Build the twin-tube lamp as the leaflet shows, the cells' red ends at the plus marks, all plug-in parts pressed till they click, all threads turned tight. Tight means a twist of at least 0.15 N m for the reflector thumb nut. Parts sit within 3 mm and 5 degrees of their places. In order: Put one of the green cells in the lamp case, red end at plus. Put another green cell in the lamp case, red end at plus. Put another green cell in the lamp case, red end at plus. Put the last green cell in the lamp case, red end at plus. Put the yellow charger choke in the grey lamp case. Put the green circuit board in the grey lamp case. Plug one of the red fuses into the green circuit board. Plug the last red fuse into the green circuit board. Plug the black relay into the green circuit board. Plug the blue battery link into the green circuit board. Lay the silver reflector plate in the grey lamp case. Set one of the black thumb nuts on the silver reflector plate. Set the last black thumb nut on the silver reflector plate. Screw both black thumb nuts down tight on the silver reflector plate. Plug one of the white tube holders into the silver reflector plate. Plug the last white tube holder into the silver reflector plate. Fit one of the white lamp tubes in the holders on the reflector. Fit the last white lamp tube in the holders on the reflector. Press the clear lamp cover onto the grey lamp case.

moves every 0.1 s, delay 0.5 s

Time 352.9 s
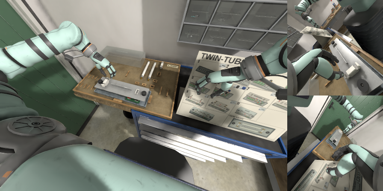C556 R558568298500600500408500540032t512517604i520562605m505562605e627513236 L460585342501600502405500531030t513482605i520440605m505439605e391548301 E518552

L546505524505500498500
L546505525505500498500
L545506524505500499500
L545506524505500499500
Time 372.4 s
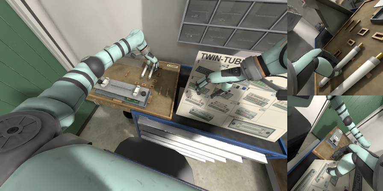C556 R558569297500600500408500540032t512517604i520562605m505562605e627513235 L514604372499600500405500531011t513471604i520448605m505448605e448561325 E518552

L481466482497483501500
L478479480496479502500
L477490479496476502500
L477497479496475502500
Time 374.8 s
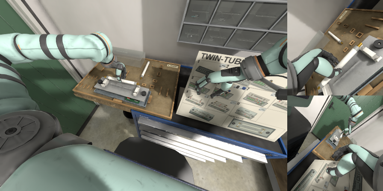C556 R558569298500600500408500540032t512517604i520562605m505562605e627513236 L472587333492597477468476408011t513471604i520448605m505448605e395532304 E518552

hold
hold
L501499500
hold
Lt499490497m500506497
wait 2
L500499497500502500500
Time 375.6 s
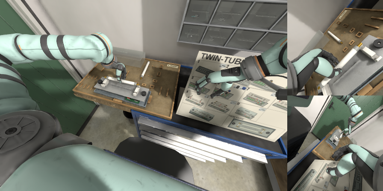C556 R558569298500600500408500540032t512517604i520562605m505562605e627513236 L472587333492597477468476408011t513471604i520448605m505448605e395532305 E518552

L499500497500504500500
hold
hold
hold
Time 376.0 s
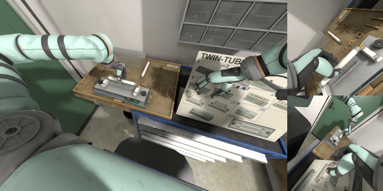C556 R558569298500600500408500540032t512517604i520562605m505562605e627513236 L472587333492597477468476408011t512472604i520448605m506448605e395532305 E518552

hold
Lt501489496
hold
L500498498
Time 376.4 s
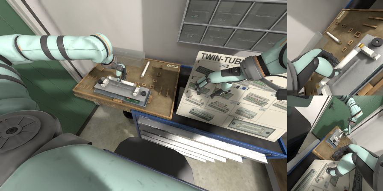C556 R558569298500600500408500540032t512517604i520562605m505562605e627513236 L472587333491597477465476410011t512472604i520448605m506448605e395532304 E518552

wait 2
L500499499
L500499499500499500500
L500499498500497499500
L500498498500496499500
L500498499500498500500
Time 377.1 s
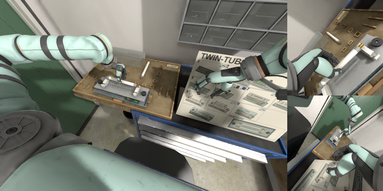C556 R558569298500600500408500540032t512517604i520562605m505562605e627513236 L472587333491597477465476410011t513472604i520448605m506448605e395532304 E518552

hold
hold
hold
hold
L500499499
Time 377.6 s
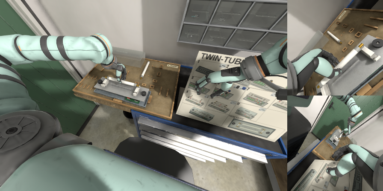C556 R558569298500600500408500540032t512517604i520562605m505562605e627513236 L472587333493597477468476408011t513472604i520448605m506448605e395532304 E518552

L499501499
L499503499
L500506498
L500507498
L500506499
L500504499
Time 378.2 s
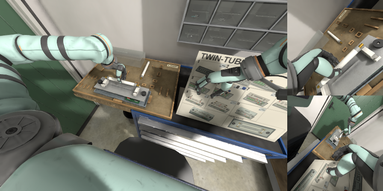C556 R558569298500600500408500540032t512517604i520562605m505562605e627513236 L472588333493597477468476408011t513472604i520448605m506448605e395532304 E518552

hold
Lt502490497
hold
hold
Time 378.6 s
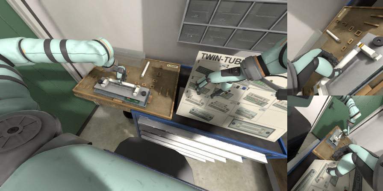C556 R558569298500600500408500540032t512517604i520562605m505562605e627513236 L472591333493597477468476408011t513471604i520448605m506448605e395534305 E518552

Lt501495499i500502500m500503499
Lt499500500i499500500m500500501
Lt500501500i500499500m500499500
Lt500501500i500498500m500498500
Lt500502500i500498500m500498500
Lt500502500i500497500m500497500
Lt500507500i500494500m500493500
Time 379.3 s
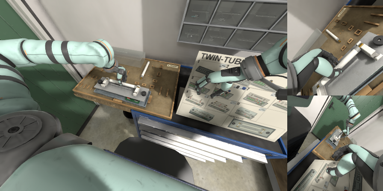C556 R558569298500600500408500540032t512517604i520562605m505562605e627513236 L472591333493597477468476408012t513473604i520448605m506448605e395534305 E518552

Lt500507500
Lt500506500i500496500
hold
Li500499500
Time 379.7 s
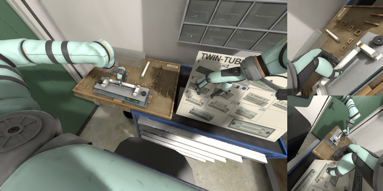C556 R558569298500600500408500540032t512517604i520562605m505562605e627513236 L472591333493597477468476408017t513475604i520445605m506445605e395534305 E518552

hold
hold
hold
L500497499
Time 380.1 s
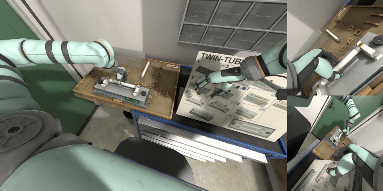C556 R558569298500600500408500540032t512517604i520562605m505562605e627513236 L472591333493597477468476408030t513482604i520439605m506439605e395534305 E518552

L500495499
L500492499
L500487499
L500477499
L500463499
L500465498
L500482498
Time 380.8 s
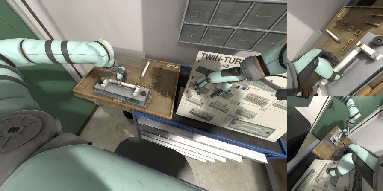C556 R558569298500600500408500540032t512517604i520562605m505562605e627513236 L472590333493597477468476408030t513482604i520439605m506439605e395533305 E518552

hold
hold
hold
L499498499 B500503500
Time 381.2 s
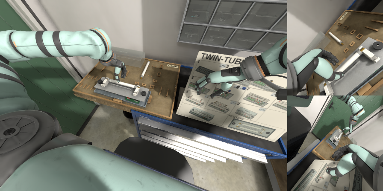C556 R558569298500600500408500540032t512517604i520562605m505562605e627513236 L472579333493597477468476408030t513482604i520439605m506439605e395528303 E518552

B500512500
B500525500
B500537500
L491501502 B500547500
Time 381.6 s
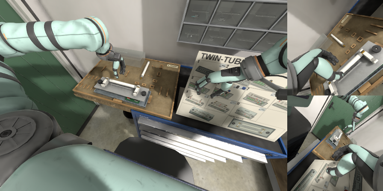C556 R558569298500600500408500540032t512517604i520562605m505562605e627513236 L472577333493597477468476408030t513482604i520439605m506439605e395528303 E518552

B500555500
B500560500
B500561500
B500559500
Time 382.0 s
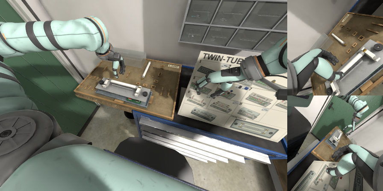C555 R557569298499600500408499540032t512517604i520562605m505562605e621513238 L471576333492597477468476408030t513482604i520439605m506439605e389527304 E518552

B500555500
B500548500
B500538500
B500527500
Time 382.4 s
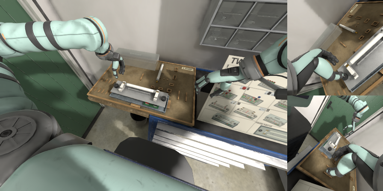C556 R558568298500600500408500540032t512517604i520562605m505562605e625513236 L472577333493597477468476408030t513482604i520439605m506439605e392527304 E518552

B500514500
hold
hold
L503498498500500501500
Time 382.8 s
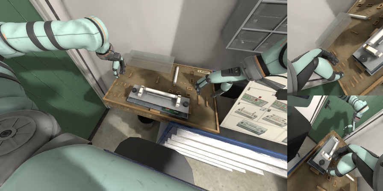C556 R559568298500600500408500540032t512517604i520562605m505562605e627513236 L473577333493597477468476408030t513482604i520439605m506439605e395527303 E518552

hold
hold
hold
hold
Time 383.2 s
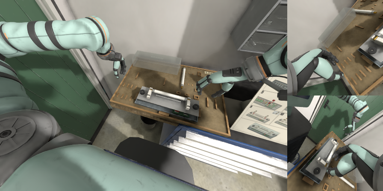C556 R559569297500600500408500540032t512517604i520562605m505562605e629514235 L473576332493597477468476408030t513482604i520439605m506439605e397527303 E518552

hold
hold
L504499499500502500500t500501500i500499500m500499500
L520503504502510497500
